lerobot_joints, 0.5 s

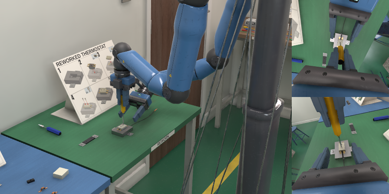R joints -15 7 63 70 -69 77, 436 82 62, 0 91 -42, 100 0 0, 66. L joints -16 4 105 0 -109 107, 438 115 138, 0 0 -100, -100 -1 0, 17. Torso joints 841. Base. Camera -571 1480 916, 50 -76 -41, -84 -55 1
{"right_j1.pos": -14.9, "right_j2.pos": 7.3, "right_j3.pos": 62.7, "right_j4.pos": 70.0, "right_j5.pos": -68.8, "right_j6.pos": 77.0, "right_grip.pos": 70, "left_j1.pos": -15.7, "left_j2.pos": 3.6, "left_j3.pos": 105.2, "left_j4.pos": 0.1, "left_j5.pos": -108.8, "left_j6.pos": 106.6, "left_grip.pos": 18, "t1.pos": 840.9, "forward.pos": 0.0, "left.pos": 0.0, "turn_left.pos": 0.0}

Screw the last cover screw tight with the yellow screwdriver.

{"right_j1.pos": -14.9, "right_j2.pos": 7.4, "right_j3.pos": 62.5, "right_j4.pos": 70.0, "right_j5.pos": -68.8, "right_j6.pos": 76.9, "right_grip.pos": 70, "left_j1.pos": -15.7, "left_j2.pos": 3.6, "left_j3.pos": 104.2, "left_j4.pos": 0.0, "left_j5.pos": -108.0, "left_j6.pos": 98.3, "left_grip.pos": 0, "t1.pos": 841.0, "forward.pos": 0.1, "left.pos": 0.0, "turn_left.pos": 0.0}
